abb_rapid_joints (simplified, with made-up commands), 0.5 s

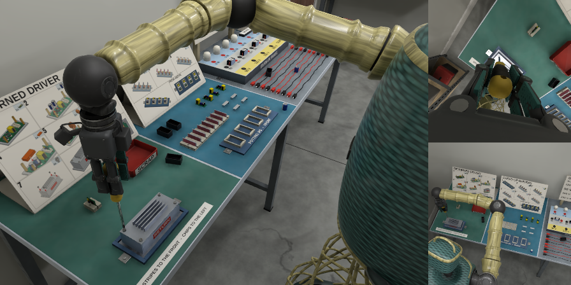R joints 99 -1 88 89 -80 -87 -114, 617 308 220, 0 0 -100, 40 -92 0, 31. Torso joints 635. Base. Camera 197 647 726, 37 -69 -62, -87 -49 3
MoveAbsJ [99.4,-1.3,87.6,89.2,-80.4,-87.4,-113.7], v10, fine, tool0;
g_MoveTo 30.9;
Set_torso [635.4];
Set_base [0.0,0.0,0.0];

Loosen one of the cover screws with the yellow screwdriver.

MoveAbsJ [102.2,-1.4,84.6,89.5,-77.8,-84.2,-55.2], v30, fine, tool0;
g_MoveTo 25.4;
